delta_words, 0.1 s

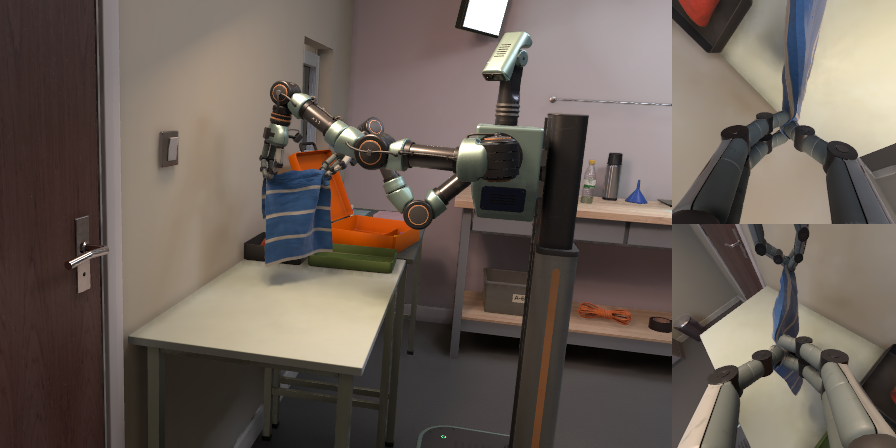R -18 207 1879, -57 57 -59, -61 19 77, 0, tips 0 -8 143, 12 2 146, -12 4 144. L -183 204 1772, -17 98 4, 54 13 -83, 0, tips 0 8 145, 12 -2 146, -12 -2 145. Base. Camera 538, 1 19 98, 100 -5 0

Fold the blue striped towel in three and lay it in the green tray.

R right 1 up 1 tipaway 0t500527482i500477486m500479489 L left 1 down 1 near 1 tipaway 0 open 1t500469480i500525485m500521487 B494518463
